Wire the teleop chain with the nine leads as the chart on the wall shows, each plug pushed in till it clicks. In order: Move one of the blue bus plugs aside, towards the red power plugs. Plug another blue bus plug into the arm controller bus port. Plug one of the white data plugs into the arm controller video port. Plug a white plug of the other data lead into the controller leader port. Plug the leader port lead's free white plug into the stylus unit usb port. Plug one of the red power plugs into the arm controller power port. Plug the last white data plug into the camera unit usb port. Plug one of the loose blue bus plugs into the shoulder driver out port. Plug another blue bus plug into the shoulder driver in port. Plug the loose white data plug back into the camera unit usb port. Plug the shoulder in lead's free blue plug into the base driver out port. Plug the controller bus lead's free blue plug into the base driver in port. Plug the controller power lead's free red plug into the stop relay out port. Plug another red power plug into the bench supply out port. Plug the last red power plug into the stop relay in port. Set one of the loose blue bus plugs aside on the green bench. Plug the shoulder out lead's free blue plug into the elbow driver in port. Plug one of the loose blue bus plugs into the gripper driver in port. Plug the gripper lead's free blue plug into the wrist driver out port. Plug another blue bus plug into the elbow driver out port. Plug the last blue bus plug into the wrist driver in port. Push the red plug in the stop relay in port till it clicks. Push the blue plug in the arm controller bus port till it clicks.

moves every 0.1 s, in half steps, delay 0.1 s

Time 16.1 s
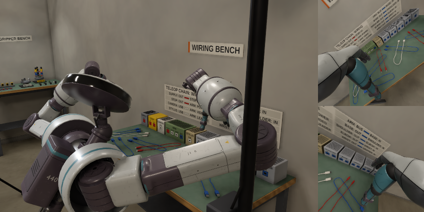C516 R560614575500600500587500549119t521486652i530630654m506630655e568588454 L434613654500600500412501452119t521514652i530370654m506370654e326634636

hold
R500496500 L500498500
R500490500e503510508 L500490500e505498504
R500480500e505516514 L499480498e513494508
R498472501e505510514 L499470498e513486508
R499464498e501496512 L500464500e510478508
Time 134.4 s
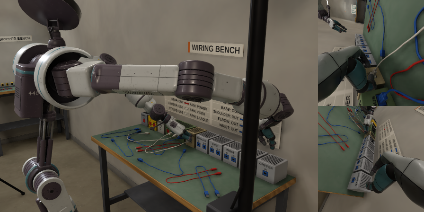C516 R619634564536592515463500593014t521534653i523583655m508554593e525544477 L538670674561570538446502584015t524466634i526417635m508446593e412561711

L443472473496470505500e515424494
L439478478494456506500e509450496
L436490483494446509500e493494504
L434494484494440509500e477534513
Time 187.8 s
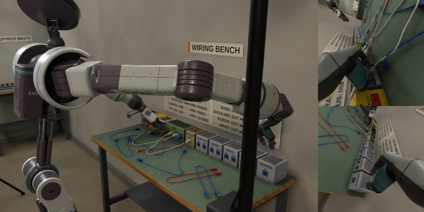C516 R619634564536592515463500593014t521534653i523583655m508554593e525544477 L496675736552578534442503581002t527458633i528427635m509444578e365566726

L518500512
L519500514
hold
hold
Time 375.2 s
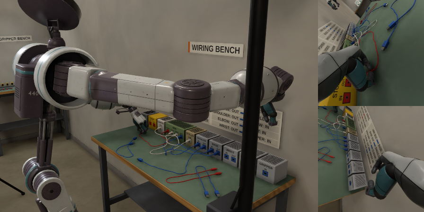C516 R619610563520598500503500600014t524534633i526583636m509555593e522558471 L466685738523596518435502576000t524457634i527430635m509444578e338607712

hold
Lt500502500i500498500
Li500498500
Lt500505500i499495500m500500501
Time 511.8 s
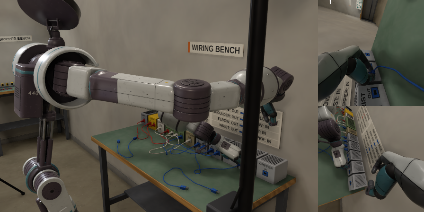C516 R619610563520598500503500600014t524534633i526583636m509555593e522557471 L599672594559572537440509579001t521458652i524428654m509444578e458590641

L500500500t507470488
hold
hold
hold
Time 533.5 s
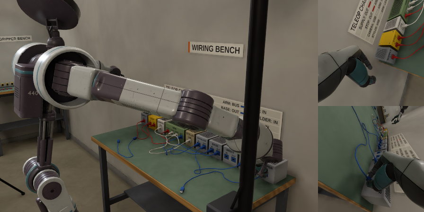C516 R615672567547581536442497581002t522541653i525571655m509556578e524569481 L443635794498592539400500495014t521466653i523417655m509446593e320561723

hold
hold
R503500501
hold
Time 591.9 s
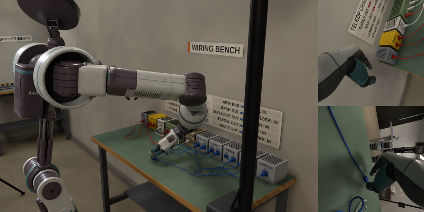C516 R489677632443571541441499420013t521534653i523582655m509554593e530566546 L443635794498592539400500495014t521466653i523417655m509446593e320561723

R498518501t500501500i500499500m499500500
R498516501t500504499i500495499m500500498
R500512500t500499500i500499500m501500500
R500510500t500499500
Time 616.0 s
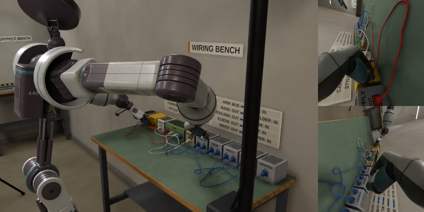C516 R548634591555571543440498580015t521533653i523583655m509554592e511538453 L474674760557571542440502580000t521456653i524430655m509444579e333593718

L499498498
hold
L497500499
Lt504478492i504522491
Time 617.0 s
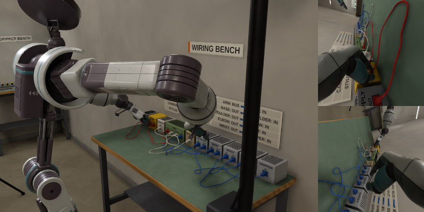C516 R548634591555571543440498580015t521533653i523583655m509554592e511538453 L474674759557571542440502580000t520457653i524429655m509444579e333593718

Lt500500499i500500499
Lt501501499i500500499
Lt500504500i499495500m500500501
Lt501509500i499490500m500500502
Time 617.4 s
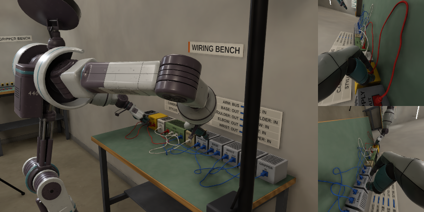C516 R548634591555571543440498580015t521533653i523583655m509554592e511538453 L474674759557571542440502580003t520459653i524427655m509444579e333593718

Lt501507500m500502508
Lt501503500i500495500m500501505
Li500499500m500501508
Lm500500506
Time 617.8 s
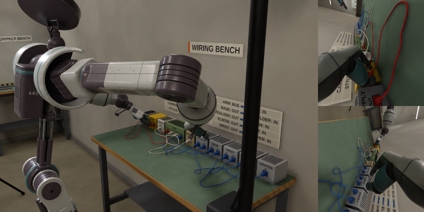C516 R548634591555571543440498580015t521533653i523583655m509554592e511538453 L473674759557571542440502580014t521466653i523418655m509446585e333593718

Lm500500507
Lm500500503
L495490496m500500502
L485474488
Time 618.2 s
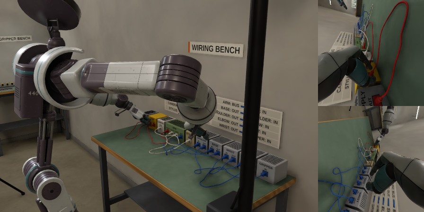C516 R548634591555571543440498580015t521533653i523583655m509554592e511538453 L473674759557571542440502580013t522466653i523418655m509446592e333593718

L478460481
L473452475
L486446461e468456510
L506442448
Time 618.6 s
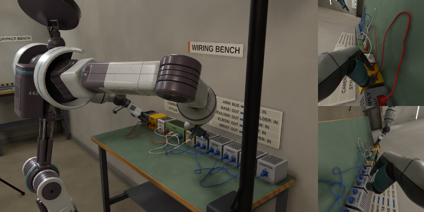C516 R548634591555571543440498580015t521533653i523583655m509554592e511538453 L470667756557571542440502580013t522466653i523418655m509446592e326588719

L526444432498502501500
L540446420
L553452414498500504500e530466516
L564462406494500506500e553470517
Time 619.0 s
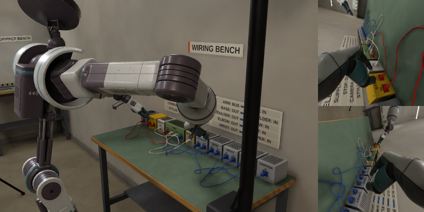C516 R548634591555571543440498580015t521533653i523583655m509554592e511538453 L474656743557571542440502580013t522466653i523418655m509446592e324580721

L577476400492502510500e573480516
L588490395491502511500e593494512
L592498394492500513500
L594500393490500514500
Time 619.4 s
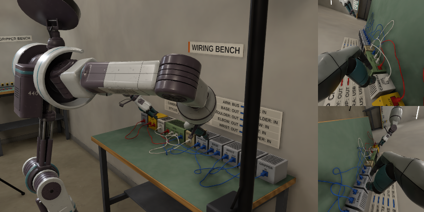C516 R548634591555571543440498580015t521533653i523583655m509554592e511538453 L489650723553576538440502580013t522466653i523418655m509446592e338575724

L592496397491500511500
L588498402491500511500e610510491
L577506414492500510500e599508489
L563516433494500506500e582512486
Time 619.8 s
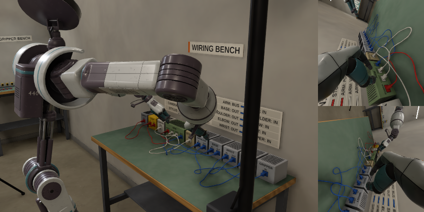C516 R548634591555571543440498580015t521533653i523583655m509554592e511538453 L507651702546582533440502580013t522466653i523418655m509446592e361578724

L548532450496500505500
L539540464
L529542475
L520538484
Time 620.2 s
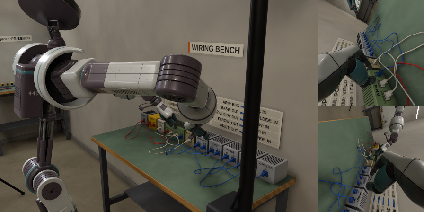C516 R548634591555571543440498580015t521533653i523583655m509554592e511538453 L519656690543585531440502580013t522465653i523418655m509446592e375581721

L515524490
hold
L502504499
hold
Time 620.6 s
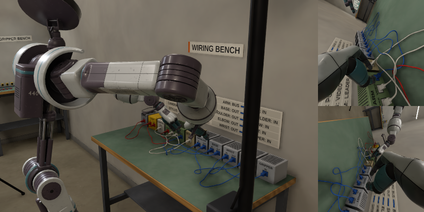C516 R548634591555571543440498580015t521533653i523583655m509554592e511538453 L522662688543585531440502580013t522465653i523418655m509446592e379585719

hold
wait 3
L499500503
hold
hold
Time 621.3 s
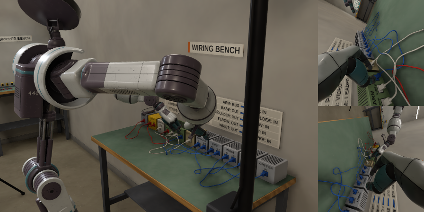C516 R548634591555571543440498580015t521533653i523583655m509554592e511538453 L522662688543585531440502580013t522465653i523418655m509446592e379585719

hold
L509514503
L516526506
L520536508
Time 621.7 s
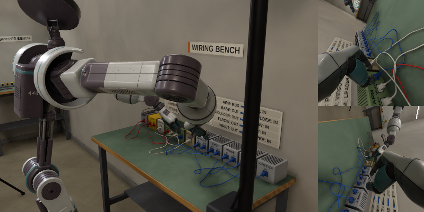C516 R548634591555571543440498580015t521533653i523583655m509554592e511538453 L523663689543585531440502580013t522465653i523418655m509446592e380585718

L520532508
L513528505
L505524504
L501522502
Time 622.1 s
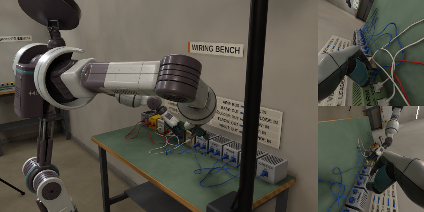C516 R548634591555571543440498580015t521533653i523583655m509554592e511538453 L526670690543585530440502580013t522465653i523418655m509446592e383589716

L501520502
hold
hold
L500500500
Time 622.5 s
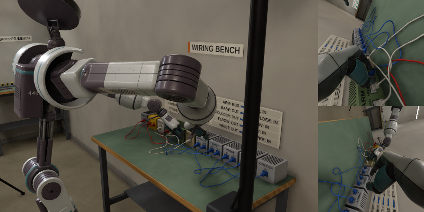C516 R548634591555571543440498580015t521533653i523583655m509554592e511538453 L527673690543585531440502580013t522465653i523418655m509446592e384591715

hold
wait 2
Lt500498500i500503500
Lt500496500i500504500
Li500504500
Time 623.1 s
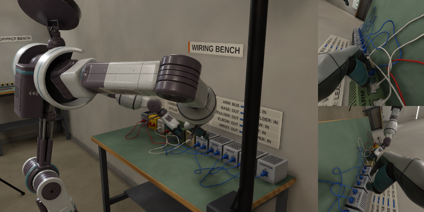C516 R548634591555571543440498580015t521533653i523583655m509554592e511538453 L526673690543585531440502580011t522465653i523419655m509446592e384591715

Lt500497500i501505500
Lt500497500i501504500
Li500505500
Lt499497500i500504500
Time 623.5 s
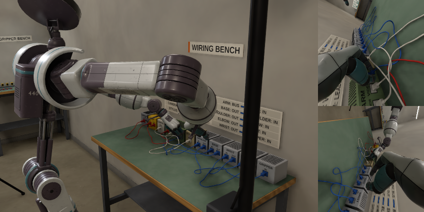C516 R548634591555571543440498580015t521533653i523583655m509554592e511538453 L526673690543585531440502580005t522461653i524425655m509446592e384591715

Lt499502500i500505500
Lt500497499i500503499
Lt501490497i501509496m500500497
Lt502483495i503514494m500501496
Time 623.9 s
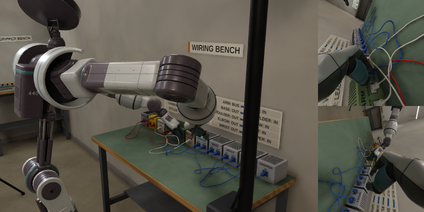C516 R548634591555571543440498580015t521533653i523583655m509554592e511538453 L526673690543585531440502580004t521461653i524428655m509446592e384591715

Lt502483495i503515494
Lm500500496
Lm500500496
Lm500500496
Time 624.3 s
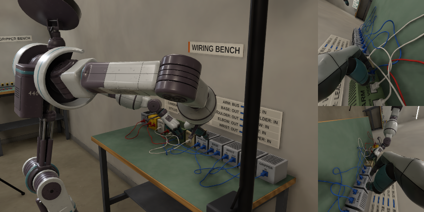C516 R548634591555571543440498580015t521533653i523583655m509554592e511538453 L527673691543585531440502580001t522459652i525428654m509446587e384591715

Lm500500496
hold
Lm500500496
hold
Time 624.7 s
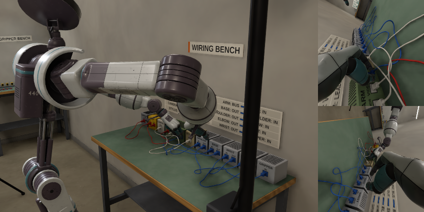C516 R548634591555571543440498580015t521533653i523583655m509554592e511538453 L527673691543585531440502580001t522459652i525428654m509446583e384591715

L502498499
Lm500498498
hold
hold
L501498502t503476491i503522491
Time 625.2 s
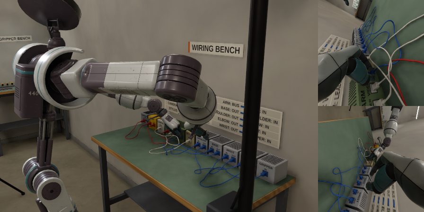C516 R548634591555571543440498580015t521533653i523583655m509554592e511538453 L527673691543585531440502580002t522459653i525428654m509445579e384591715

L504498502t504471489i505527488e504492502
L506498506t504470488i505528487
L507498507
L508500509
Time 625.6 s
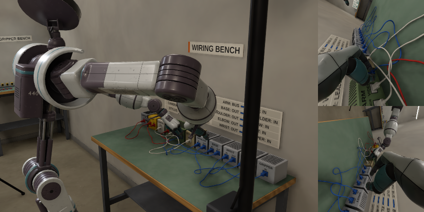C516 R548634591555571543440498580015t521533653i523583655m509554592e511538453 L527673691543585530440502580001t523458652i524429654m509444579e385590715

L510502508
L510502508
L511502509502500499500
L512502511
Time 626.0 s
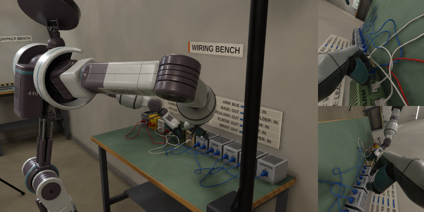C516 R548634591555571543440498580015t521533653i523583655m509554592e511538453 L527673691543585530440502580001t524458652i527428654m509444579e385590715

L515502512
hold
L513502513
hold
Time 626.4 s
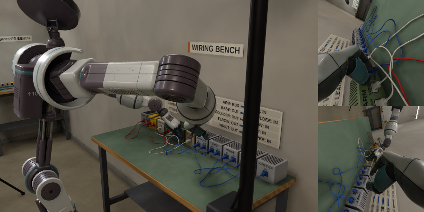C516 R548633591555571543440498580015t521533653i523583655m509554592e511538453 L528673691543585530440502580001t525458652i527428654m509444579e386590715

L513502513
hold
L511502509
L506502506
L501502502
L497502499
L496502498
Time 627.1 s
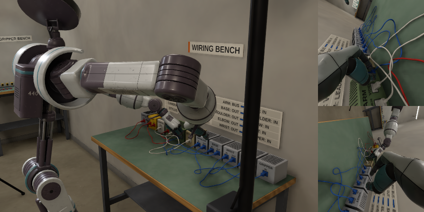C516 R548634591555571543440498580015t521533653i523583655m509554592e511538453 L527673691543585531440502580001t525458652i527428654m509444579e385590715

hold
hold
hold
hold
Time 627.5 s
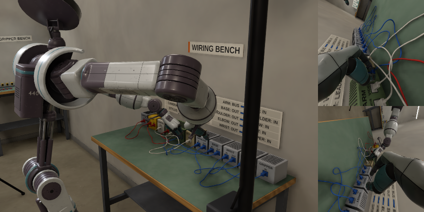C516 R548634591555571543440498580015t521533653i523583655m509554592e511538453 L527673691543585531440502580001t523458652i527428654m509444579e385591715

Lt502478493i502523491
Lt500492498i500508498
Lt500501500i500499500
hold
hold
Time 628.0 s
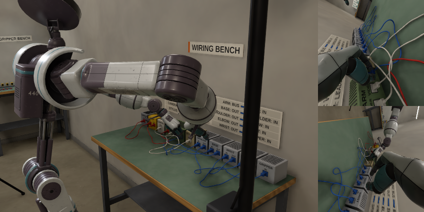C516 R548634591555571543440498580015t521533653i523583655m509554592e511538453 L527673691543585531440502580003t523459653i526427655m509444579e384591715

Lt501500500i500500499
Lt501502500i500498500
Lt500505500i499494500m500501504
Lt499506500i497493500m500500507
L501498502t498504500i497495500m500500507
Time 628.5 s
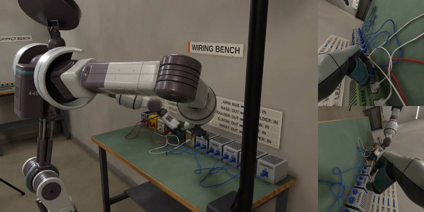C516 R548634591555571543440498580015t521533653i523583655m509554592e511538453 L527673691543585531440502580007t523462652i526424655m509445580e384591715

Lm500500508
Lt499500501m500500506
L500498500m500500503
L495482496m500500502
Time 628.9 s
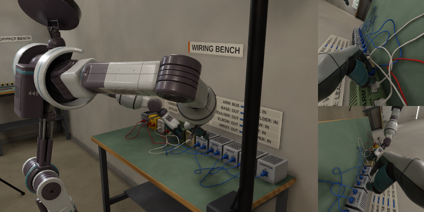C516 R548634591555571543440498580015t521533653i523583655m509554592e511538453 L527673691543585531440502580014t521466653i523419655m509445590e385591715

L491464494m500500502
L487450492
L486448490e485470513
L482444488e483468514
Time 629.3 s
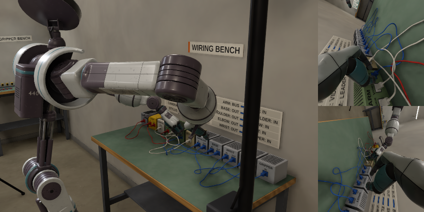C516 R548634591555571543440498580015t521533653i523583655m509554592e511538453 L526667690543585531440502580013t521466653i523419655m509445592e382588717

L480434485e478466517
L470426477e472466519
L460414474e464462522
L450406473e454458521
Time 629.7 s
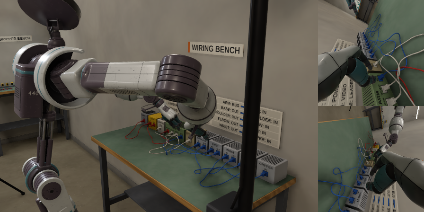C516 R548634591555572543440498580015t521533653i523583655m509554592e511538453 L521654686543585531440501580013t521466653i523419655m509445592e378581720

L437416471e445462518
L418432471e430468518
L403444471e417472517
L393458474e408476514
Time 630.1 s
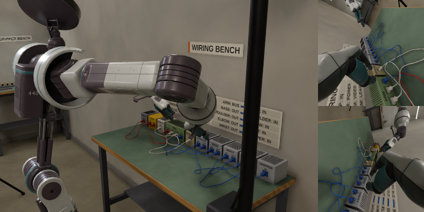C516 R548634591555571543440498580015t521533653i523583655m509554592e511538453 L509636680544584531440502580013t521466653i523419655m509445592e366573724

L394460475
L402466477
L416476480
L439480485
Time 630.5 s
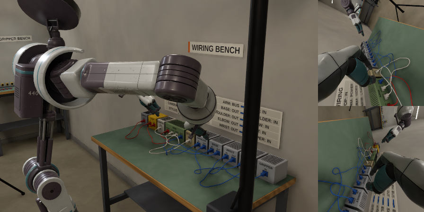C516 R548634591555571543440498580015t521533653i523583655m509554592e511538453 L487628675544584531440502580013t521466653i523419655m509445592e347569726

L460486491
L481494496
hold
hold
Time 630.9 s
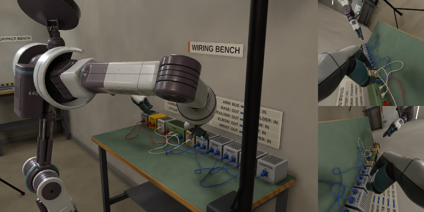C516 R548634591555571543440498580015t521533653i523583655m509554592e511538453 L478625673544584531440502580013t521466653i523419655m509445592e339567726

hold
hold
hold
hold
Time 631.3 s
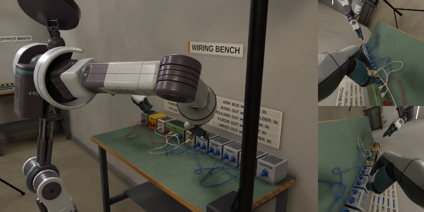C516 R548634591555571543440498580015t521533653i523583655m509554592e511538453 L478625673543585531440502580013t521466653i523419655m509445592e339567726

hold
hold
hold
hold
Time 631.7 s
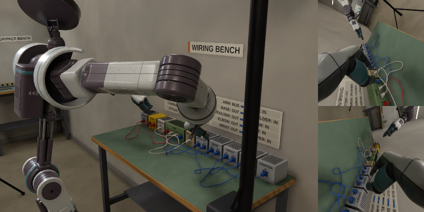C516 R548634591555571543440498580015t521533653i523583655m509554592e511538453 L478625673543585531440502580013t521466653i523419655m509445592e339567726

hold
hold
hold
hold
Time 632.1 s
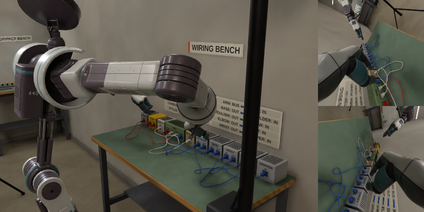C516 R548634591555571543440498580015t521533653i523583655m509554592e511538453 L478625673543585531440502580013t521466653i523419655m509445592e339567726

done
